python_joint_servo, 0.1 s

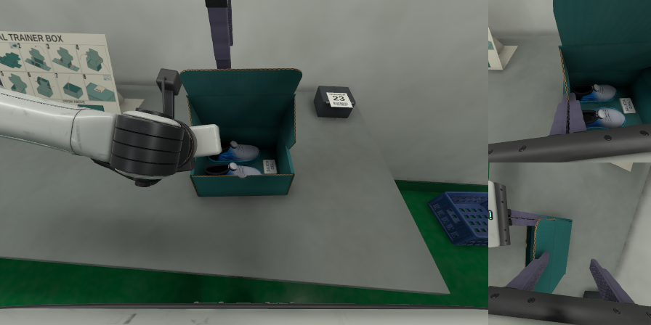R joints 119 -3 -91 53 -75 98 -33, 536 36 326, 21 0 -98, 98 1 21, 90. L joints 97 33 -98 135 -132 95 109, 464 112 158, 71 5 -71, 12 -99 5, 2. Torso joints 322. Base. Head 0 52. Camera 145 0 485, 62 0 -78, 0 -100 0
right.servo_j([2.077, -0.057, -1.594, 0.931, -1.312, 1.711, -0.573])
right.gripper.move(0.090)
left.servo_j([1.693, 0.584, -1.709, 2.349, -2.305, 1.663, 1.906])
left.gripper.move(0.002)
torso.move(0.322)
base.move(0.000, 0.000, 0.000)
head.move(0.001, 0.901)

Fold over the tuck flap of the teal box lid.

right.servo_j([2.078, -0.024, -1.602, 1.024, -1.297, 1.690, -0.516])
left.servo_j([1.692, 0.587, -1.708, 2.347, -2.303, 1.658, 1.905])
left.gripper.move(0.000)
